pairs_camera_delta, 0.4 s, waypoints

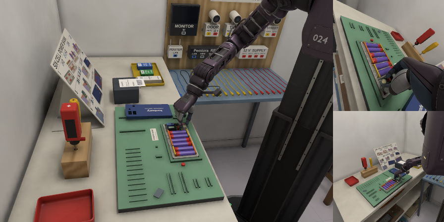R 67 48 938, -5 86 51, -73 32 -61, 9, tips 13 24 105, 13 54 105, 6 38 53, -9 36 47, -18 35 43. Base. Camera 603, 7 -83 -55

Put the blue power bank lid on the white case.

position x=+1 y=-10 z=-6 thumb thumb_x=+0 thumb_y=+0 thumb_z=+0 index index_x=+0 index_y=+0 index_z=+1 middle middle_x=+0 middle_y=-1 middle_z=+8 ring ring_x=+0 ring_y=-2 ring_z=+6 little little_x=+0 little_y=-1 little_z=+3 | base forward=+0 left=+0 turn_left=+0.0
